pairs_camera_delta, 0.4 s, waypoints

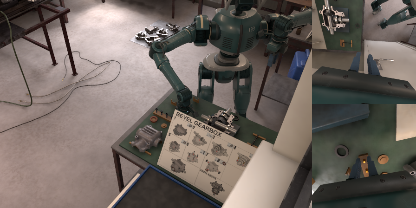R 146 107 1708, 2 72 69, -58 57 -58, 20. L 556 -199 1496, 1 72 69, 71 -49 51, 22. Base. Camera 2157, -1 -72 -69

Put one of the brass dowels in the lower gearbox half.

R: position x=+0 y=+0 z=-1 grip=-20 | L: position x=+0 y=+0 z=+0 | base forward=+0 left=+0 turn_left=+0.0
